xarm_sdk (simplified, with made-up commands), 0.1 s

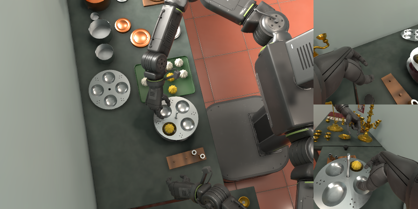R 455 -59 121, -35 32 -88, 60 80 5, 26, tips 13 12 104, 13 66 106, 6 36 62, -8 34 55, -18 33 50. L 469 188 131, 0 -47 -88, -100 0 0, 17, tips 13 -19 104, 13 -60 105, 5 -37 62, -9 -33 56, -18 -33 50. Base. Camera 553 270 1402, -5 -27 -96, -98 20 0
right.set_servo_cartesian([455.3, -59.4, 121.1, 176.9, -28.2, 144.6])
right.set_gripper_position(277)
right.move_thumb(12.5, 12.5, 104.4)
right.move_index(12.7, 66.5, 105.8)
right.move_middle(5.6, 36.2, 62.3)
right.move_ring(-8.1, 34.4, 55.0)
right.move_little(-17.9, 32.7, 49.6)
left.set_servo_cartesian([468.8, 187.6, 131.1, -180.0, -28.1, -89.9])
left.set_gripper_position(181)
left.move_thumb(12.7, -18.6, 104.1)
left.move_index(12.9, -59.8, 105.4)
left.move_middle(5.4, -36.9, 62.4)
left.move_ring(-8.6, -33.2, 55.7)
left.move_little(-18.1, -32.7, 50.5)
base.move(0.0, 0.0, 0.0)

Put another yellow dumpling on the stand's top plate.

right.set_servo_cartesian([433.1, -130.5, 108.4, 178.5, -28.1, 136.9])
right.set_gripper_position(283)
right.move_thumb(12.7, 12.4, 104.4)
right.move_index(12.7, 66.7, 105.8)
right.move_middle(5.7, 36.2, 61.7)
right.move_ring(-8.1, 33.4, 55.4)
right.move_little(-17.7, 32.7, 49.6)
left.set_servo_cartesian([468.7, 187.2, 131.2, -180.0, -28.1, -89.9])
left.set_gripper_position(183)
left.move_thumb(12.5, -18.3, 104.0)
left.move_index(12.9, -60.0, 105.4)
left.move_middle(5.4, -37.0, 61.9)
left.move_ring(-8.6, -33.2, 55.6)
left.move_little(-17.4, -33.0, 49.9)
base.move(0.0, -0.1, 0.0)
